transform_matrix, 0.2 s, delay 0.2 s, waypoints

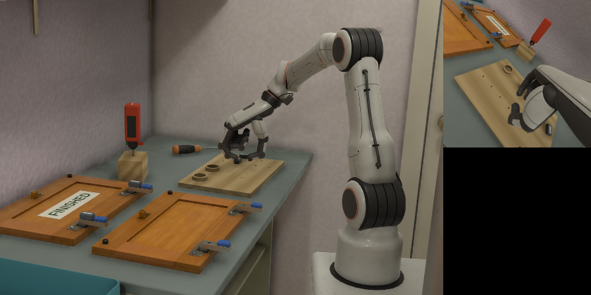R 390 -440 851, -1 4 -100, 99 12 -1, 11, tips 25 44 155, 25 90 157, 9 61 105, -14 57 94, -30 55 85. Camera 274 1383 1391, 10 -96 -26, -99 -11 3
matrix: -0.116 0.993 -0.013 0.390 0.992 0.117 0.045 -0.440 0.046 -0.008 -0.999 0.851; gripper: 0.011; thumb: 0.025 0.044 0.155; index: 0.025 0.090 0.157; middle: 0.009 0.061 0.105; ring: -0.014 0.057 0.094; little: -0.030 0.055 0.085

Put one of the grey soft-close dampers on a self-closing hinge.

matrix: 0.170 0.985 -0.015 0.405 0.985 -0.170 0.009 -0.532 0.006 -0.017 -1.000 0.851; thumb: 0.025 0.043 0.155; middle: 0.009 0.061 0.106; little: -0.030 0.056 0.084
